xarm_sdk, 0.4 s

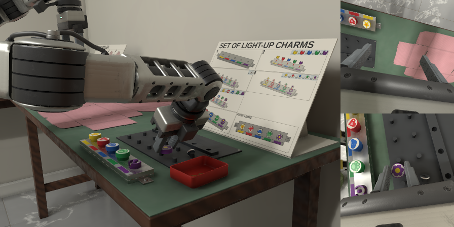R 494 -277 818, -1 65 -76, 100 0 -1, 31. L 403 61 1020, 0 0 -100, 0 100 0, 110. Base. Camera 123 -877 1051, 53 82 -22, 84 -55 -3
right.set_servo_cartesian([494.2, -277.2, 817.9, -179.5, -40.3, 89.9])
right.set_gripper_position(240)
left.set_servo_cartesian([403.2, 61.4, 1020.3, -180.0, 0.0, 180.0])
left.set_gripper_position(850)
base.move(0.0, 0.0, 0.0)

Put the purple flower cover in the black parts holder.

right.set_servo_cartesian([494.7, -277.5, 799.7, -179.8, -40.1, 89.8])
right.set_gripper_position(0)
left.set_servo_cartesian([402.7, 61.1, 1020.7, -180.0, 0.0, 180.0])
base.move(-0.2, 0.0, 0.0)
